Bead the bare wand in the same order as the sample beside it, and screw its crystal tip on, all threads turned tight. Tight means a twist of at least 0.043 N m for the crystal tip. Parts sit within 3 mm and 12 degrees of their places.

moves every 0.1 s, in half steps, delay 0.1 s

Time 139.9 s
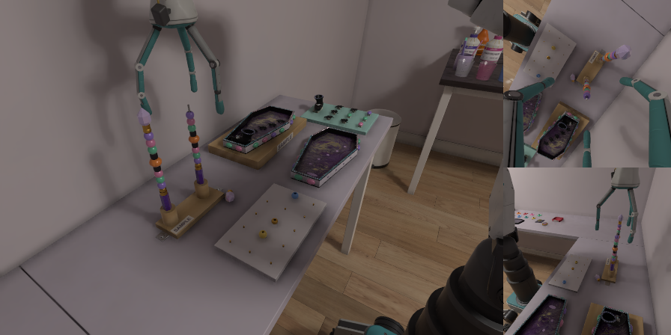C535 R463556392500600500414499550145t500422700i568539700m431540700e548488428

R547548470t500511500i491494500m509495500e521510524
R558570465t500511500i490494500m509495500
R563584462t500511500i490495500m509495500
R566592458t500511500i490495500m509495500
R567594459t500511500i490494500m510494500
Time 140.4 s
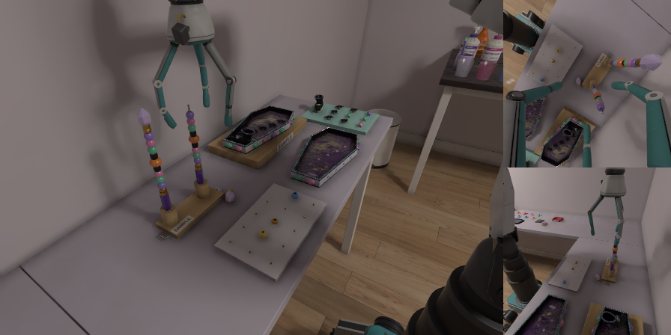C535 R472564387500600501414499550109t500440700i552530700m446531700e551490433

R567594457t500511500i490494500m510494500
R568594458t500512497i490494498m510494500
R568594458t500512486i490494487m510494493e511540519
R567594459t500512476i490494478m510494483e510540518
R567594459t500512473i490494472m510494474e508540516
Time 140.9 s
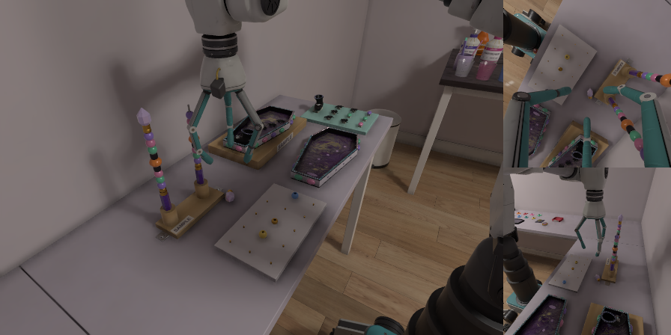C535 R485583380500600501414499550070t500460695i535520696m462522698e554498438

R568594458t500511482i491495480m510495475
R568592458t500510492i491495490m509495485
R567594457t500509498i492495498m509495494
R565594461t500505500i496497500m505497499
R559592462t500504500i497498500m504497500
